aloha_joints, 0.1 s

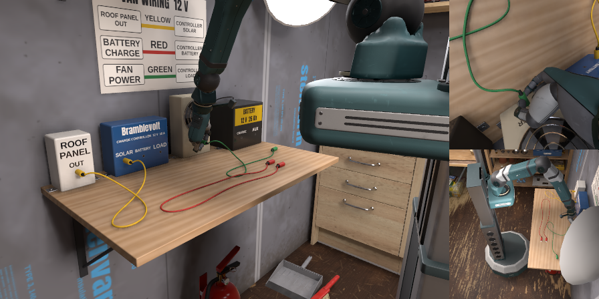R joints 25 55 95 10 -117, 578 -277 50, 25 -70 -67, 16 71 -69, 3, tips 18 34 106, 19 58 108, 7 46 63. Torso joints 786. Base. Camera 32 614 322, 44 -85 -27, -89 -46 1
[0.428, 0.967, 1.661, 0.180, -2.040, 0.03, 0.018, 0.034, 0.106, 0.019, 0.058, 0.108, 0.007, 0.046, 0.063, 0.786, 0.000, 0.000, 0.000]

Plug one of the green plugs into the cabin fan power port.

[0.442, 1.005, 1.614, 0.189, -2.061, 0.00, 0.018, 0.041, 0.103, 0.020, 0.049, 0.103, 0.007, 0.046, 0.063, 0.786, 0.000, 0.000, 0.000]
